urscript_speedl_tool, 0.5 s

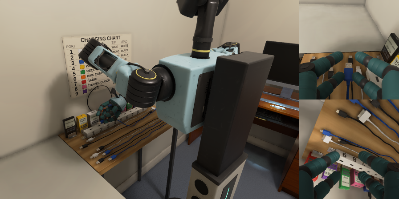R 86 442 1027, -41 91 4, -11 0 -99, 27, tips 19 -22 131, 19 22 131, -19 22 131, -19 -22 131. L -201 450 750, -65 46 -60, -69 -4 72, 17, tips 19 16 131, 19 -17 131, -19 -15 131, -19 12 130. Base. Camera 579, 2 42 91, 100 -5 0

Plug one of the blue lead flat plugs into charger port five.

speedl(in_tool([0.000, 0.000, 0.000, 0.00, 0.00, 0.00]), a=5) # right
rq_move(192) # right
set_thumb([0.000, 0.000, 0.000]) # right
set_index([0.000, 0.000, 0.000]) # right
set_middle([0.000, 0.000, 0.000]) # right
set_ring([0.000, 0.000, 0.000]) # right
speedl(in_tool([0.119, 0.027, -0.190, -0.22, -0.17, 0.00]), a=5) # left
rq_move(217) # left
set_thumb([0.000, 0.000, 0.000]) # left
set_index([0.000, 0.000, 0.000]) # left
set_middle([0.000, 0.000, 0.000]) # left
set_ring([0.000, 0.000, 0.000]) # left
set_base([0.000, 0.000, 0.000])
